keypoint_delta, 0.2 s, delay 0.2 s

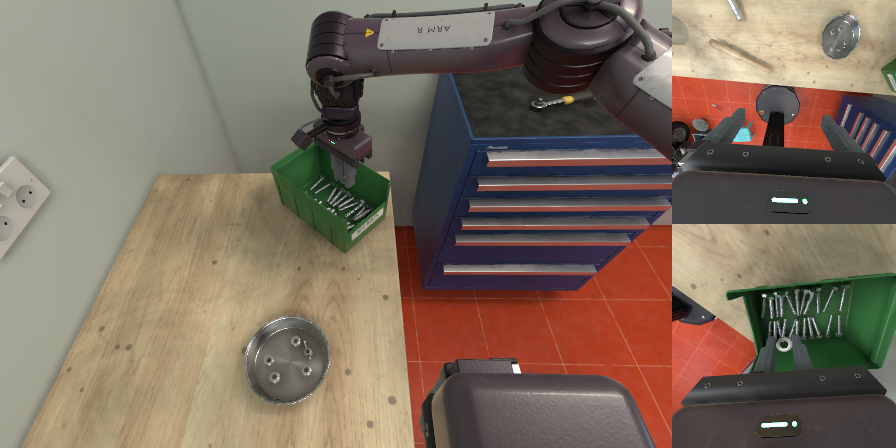R -8 498 510, 0 100 0, -70 0 71, 23. L 46 216 -32, 0 100 0, 3 0 100, 110. Camera 1543, -4 79 61, 100 5 0

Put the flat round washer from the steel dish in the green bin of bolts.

R500565503484500516516500484 L500500500499500500500501500
